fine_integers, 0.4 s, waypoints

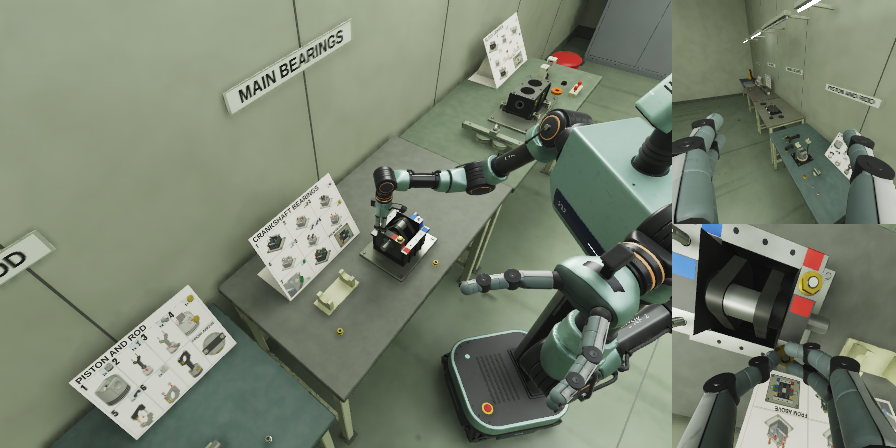R 511 -402 175, 0 0 -100, 49 87 0, 4, tips 0 -13 145, 12 9 145, -12 9 145. L 556 349 878, 95 25 -17, 25 -97 -6, 126, tips 0 75 145, 12 -74 147, -12 -74 147. Base. Camera 755 508 1315, -5 -64 -77, -99 16 -7
51083,-40239,17461,7879,30391,12,433,0,-1251,14504,1152,878,14472,-1151,906,14517,55611,34867,87842,-22413,-2274,-18813,12610,0,7514,14545,1151,-7407,14654,-1151,-7407,14654,0,0,0

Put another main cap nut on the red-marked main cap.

50991,-40113,17447,20546,23737,-5,0,0,1532,12909,1152,-858,13572,-1152,-965,13635,55609,34938,87824,-22423,-2269,-18797,12610,0,7516,14543,1151,-7410,14652,-1152,-7410,14652,0,4,5
